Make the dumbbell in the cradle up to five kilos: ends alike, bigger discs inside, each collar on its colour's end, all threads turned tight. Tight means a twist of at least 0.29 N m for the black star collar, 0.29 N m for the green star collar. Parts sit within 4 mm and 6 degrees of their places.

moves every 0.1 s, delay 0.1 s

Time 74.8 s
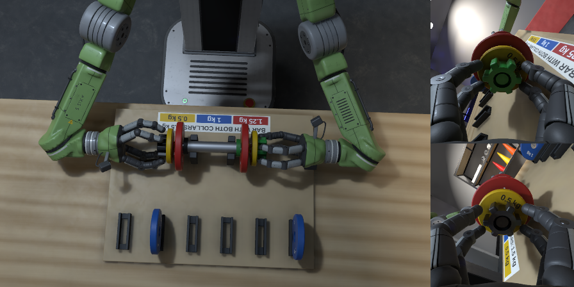C577 R465810322600500497498569428056t518464646i518536646m482536647r482464647e434781388 L529810320400500504503569572056t519536647i518464647m482464647r482536647e564788386

R500499501445500501500 L500500501555500499500
R500500501445500501500 L500499501555500498500
R500499501445500502500 L500499501554500498500
R500499501445500502500 L500499501555500498500
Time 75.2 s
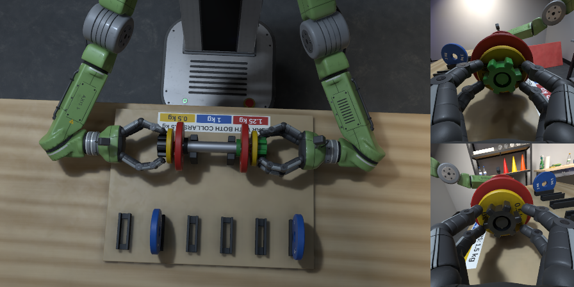C577 R465810322600500497497492400056t518464646i518536646m482536647r482464647e435786390 L529810320400500504504492600055t519536647i518464647m482464647r482536647e565784385

R500499501445500501500 L500499502555500498500
R500500501446500501500 L500499502554500499500
R500500501446500502500 L500500501554500499500
R500499501445500502500 L500500500555500498500
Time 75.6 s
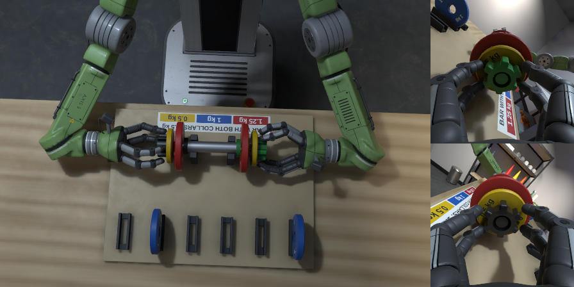C577 R465810322600500497498428431056t518464646i518536646m482536647r482464647e435788390 L529810320400499504503427569055t519536647i518464647m482464647r482536647e565780384

R500499501445500502500 L500499501554500498500
R500499501445500501500t500501500i500499500m500499500r500501500 L500499502554500498500t500499500i500501500m500501500r500499500
R500499502445500501500t500506500i500494500m500493500r500507500 L500499501554500498500t500493500i500507500m500507500r500493500
R500500502446500502500t500512500i500488500m500488500r500512500 L500499501554500498500t500488500i500512500m500512500r500488500
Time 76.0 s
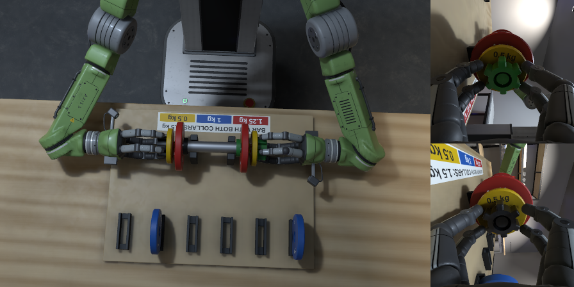C577 R465810322600500496500400508055t518465646i518536646m482536647r482465647e436791391 L529810320400500503500400492055t519535647i518464647m482464647r482535647e566774382

R500500501462500502500t500512500m500488500r500512500 L500499501538500499500t500488500i500512500m500512500r500488500
R500499501484500501500t500501500i500498500m500498500r500503500 L501499501516500500500t500496499i500506499m500506499r500494499
R500499501497500500500t500510496i500485495m500482494r500516494 Lt500490496i500517494m500516494r500482494e496520510
Rt500521491i500470487m500468486r500530486 Lt500485493i500523490m500522491r500476490
